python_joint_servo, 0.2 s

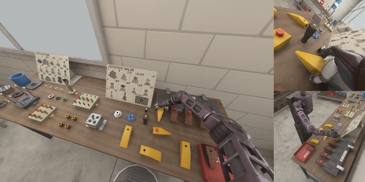R joints 60 26 -75 60 103 -60 -70, 539 -62 57, -1 1 -100, 1 100 1, 59, tips 13 4 104, 20 75 105, 5 75 105, -8 34 55, -18 33 50. Torso joints 788. Base. Camera 130 18 651, 68 17 -71, 25 -97 0
arm.servo_j([1.048, 0.461, -1.309, 1.047, 1.791, -1.054, -1.227])
arm.gripper.move(0.059)
arm.move_thumb(0.013, 0.004, 0.104)
arm.move_index(0.020, 0.075, 0.105)
arm.move_middle(0.005, 0.075, 0.105)
arm.move_ring(-0.008, 0.034, 0.055)
arm.move_little(-0.018, 0.033, 0.050)
torso.move(0.788)
base.move(0.000, 0.000, 0.000)

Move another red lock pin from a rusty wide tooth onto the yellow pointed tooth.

arm.servo_j([1.087, 0.486, -1.300, 1.105, 1.785, -1.087, -1.169])
arm.move_index(0.020, 0.075, 0.106)
arm.move_middle(0.006, 0.075, 0.106)
arm.move_little(-0.017, 0.033, 0.050)
